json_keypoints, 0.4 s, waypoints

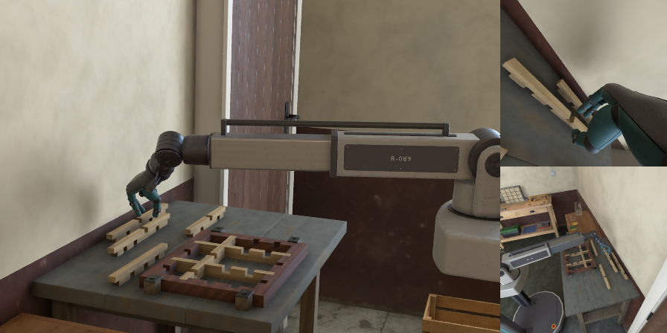R 871 112 85, -4 -40 -91, 100 -10 0, 31, tips 15 25 122, 24 70 124, 7 70 123, -8 31 78, -18 32 70. Base. Camera -1 1703 614, 34 -91 -22, -93 -35 3
{"arm": {"points": [875.0, 160.8, 194.3, 845.5, 114.7, 84.5, 895.8, 109.8, 84.7], "thumb": [14.9, 24.7, 122.1], "index": [23.9, 70.2, 123.5], "middle": [6.8, 70.2, 123.0], "ring": [-8.3, 31.2, 78.2], "little": [-18.1, 32.4, 70.2]}, "base": [0.0, 0.0, 0.000]}

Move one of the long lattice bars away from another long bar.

{"arm": {"points": [892.1, 166.4, 167.8, 870.7, 109.5, 61.3, 921.0, 112.1, 61.7], "thumb": [15.1, 25.1, 122.1], "index": [23.9, 70.3, 123.5], "middle": [6.8, 69.4, 123.4], "ring": [-8.2, 30.9, 77.2], "little": [-17.7, 32.4, 70.0]}}
